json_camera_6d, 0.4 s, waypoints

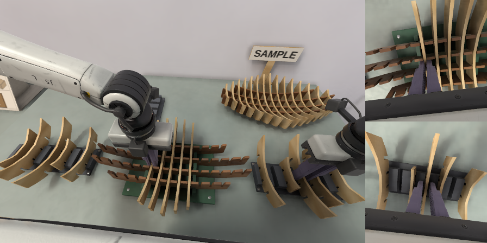R 336 150 426, 0 63 78, 100 7 -6, 17. L -89 118 448, 0 62 78, 100 7 -5, 5. Base. Camera 470, 0 -63 -78
{"right": {"position": [0.336, 0.150, 0.426], "rotation": [0.085, -0.778, 0.623, 0.996, 0.065, -0.055], "gripper": 0.017}, "left": {"position": [-0.089, 0.118, 0.448], "rotation": [0.086, -0.778, 0.622, 0.996, 0.069, -0.052], "gripper": 0.005}, "base": [0.000, 0.000, 0.000]}

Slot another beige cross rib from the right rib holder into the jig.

{"right": {"position": [0.336, 0.150, 0.426], "rotation": [0.094, -0.777, 0.622, 0.996, 0.072, -0.061], "gripper": 0.002}, "left": {"position": [-0.089, 0.117, 0.448], "rotation": [0.085, -0.779, 0.621, 0.996, 0.068, -0.052], "gripper": 0.017}, "base": [0.000, 0.000, 0.000]}
